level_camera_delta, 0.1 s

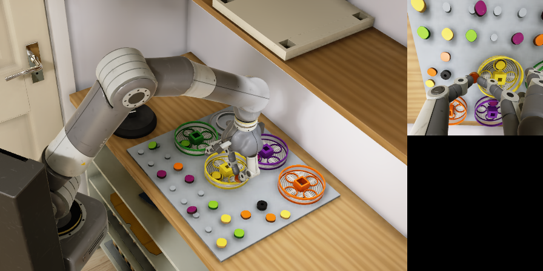R 147 1195 1185, -1 100 0, -57 0 82, 6, tips 0 -15 175, 30 111 168, 0 14 177, -30 111 167. Base. Camera 1283, 3 67 74, 100 -4 0

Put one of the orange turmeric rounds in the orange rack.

R550500500500500499494t500502499i500501499m500497499r500500500 B500500500
